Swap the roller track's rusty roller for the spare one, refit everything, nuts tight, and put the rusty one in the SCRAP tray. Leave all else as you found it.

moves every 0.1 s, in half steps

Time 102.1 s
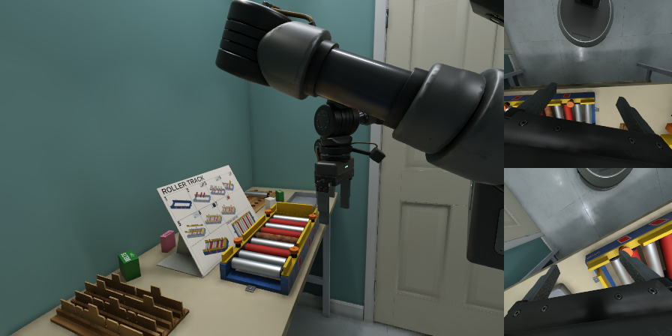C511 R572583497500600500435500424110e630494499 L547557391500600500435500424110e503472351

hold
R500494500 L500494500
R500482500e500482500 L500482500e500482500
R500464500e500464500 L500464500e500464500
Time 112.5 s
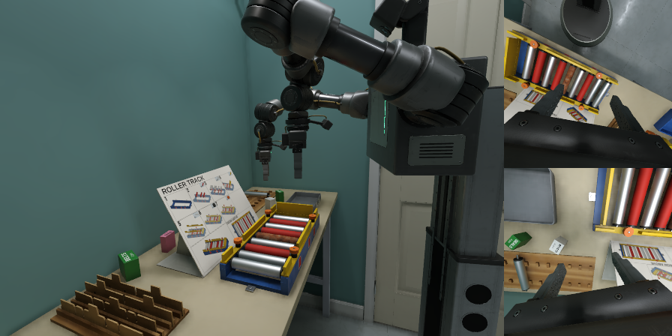C511 R516566531500600500493500400077e559474568 L533543432500600500481500402079e513451379

R577538405500448500461 L489580476500484500460e478546498
R581540403500446500500 L488588475500482500500e472568495
R580540402499446498500 L487592473500480500500e472578491
R580540402499446498500 L485592474501482502500e474578487
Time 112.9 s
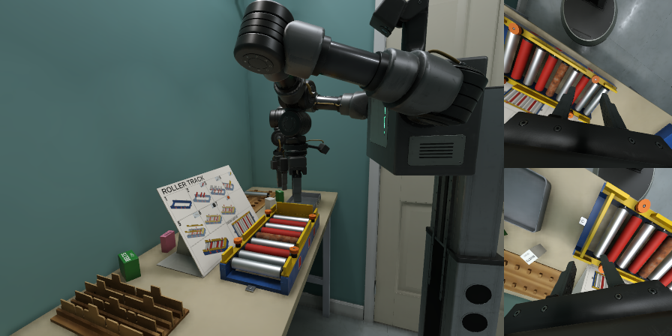C511 R531574512500600500530500405046e554478563 L530560427500600500494500400046e508463378

R583538402499446498500 L487592473501482502500e479580487
R583538402500446500500 L488592475500482500500e482580485
R579538404500448500500 L489584476500482500500e488572486
R575538409499450498500 L490576478501484502500
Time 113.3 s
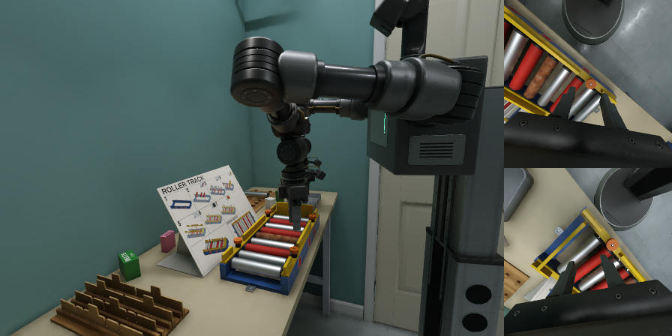C511 R547582492500600501563501422046e543484548 L528578422500600500506500400046e504478375

R561530429499460498500 L491558484501488502500
R543520450497472499500 L495538491500492500500
R523508475498486501500 L498518497
hold
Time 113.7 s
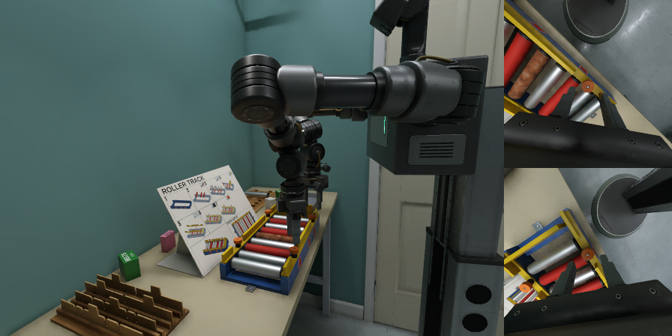C511 R555585483500600500575500434046e538490535 L527586420500600500511500401046e504486373

R501500502500500500500
hold
hold
hold
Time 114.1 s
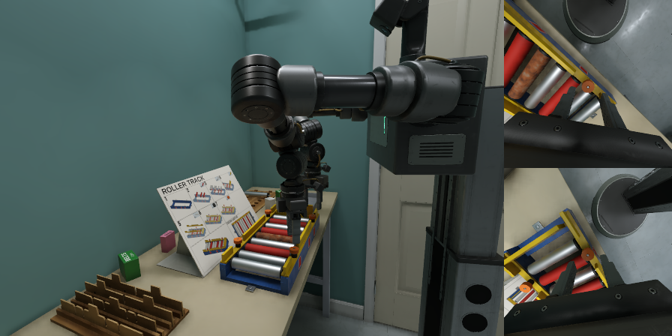C511 R555585483500600500575500434046e538490535 L527586421500600500511500401046e504486373

R500510500500518500495 L501510502500518500494
R501524502500534500500 L501524502500534500500
R501542502500538500500 L501540502500538500500
R499550503500530500500 L500548500500530500500
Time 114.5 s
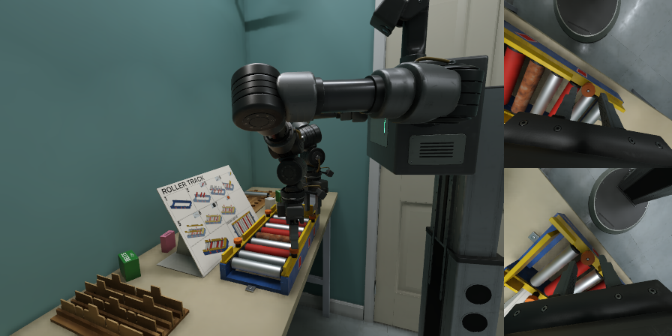C511 R555591484500600500560500420041e538495535 L527591421500600500491500400040e503490374

R498544501500518500500 L502544499500516500500
R500530500500508500500 L500530500
L500514500
R503504501500500500460 L502504499501500502460
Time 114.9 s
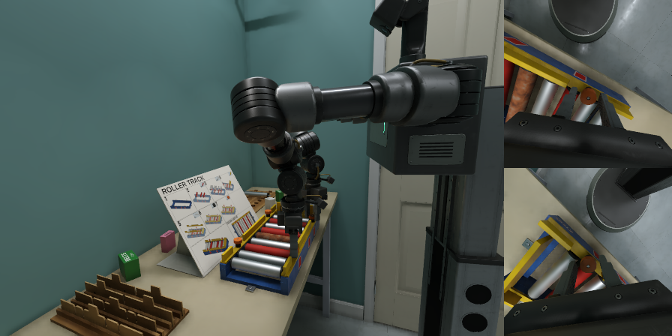C511 R555596484500600500556500417041e539501536 L527597421500600500486500401040e503496374

hold
L500500500
hold
hold
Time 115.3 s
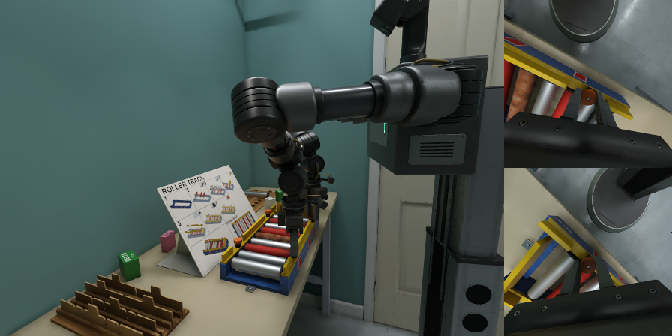C511 R555597484500600500556500417026e539501536 L527596421500600500486500401026e503496374

hold
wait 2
R500500500500452500500e497490495 L498500501500452500500
R500500500500404500500 L498500501500402500500
R500500500500378500500 L501500502500374500500e500506500
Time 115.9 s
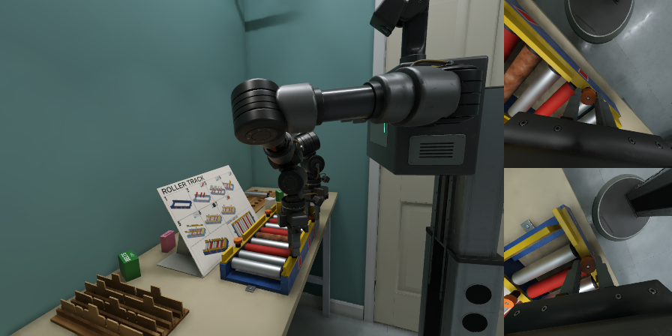C511 R555597484500600500584500446026e538500535 L527596421500600500528500404025e503497374

R500500500500374500500 L501500502502370499500
R500500500500374500500 L501500502502372499500
R500500500500376500500e497492495 L501500502502372499500
R500500500498376501500 L501500502502372499500
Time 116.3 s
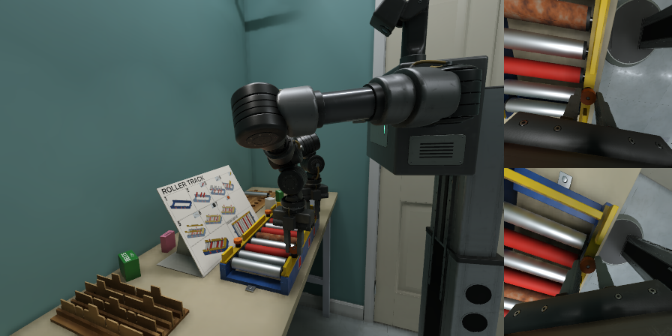C511 R555596484500600500596500530026e538499535 L527596420500600500592500461025e504498373

R500500500498376501500 L501500502502372499500e502506495
R500500500498374501500 L499500503500370500500
R500500500500376500500e497492495 L499500503500372500500
R500500500498374501500 L499500503501370502500
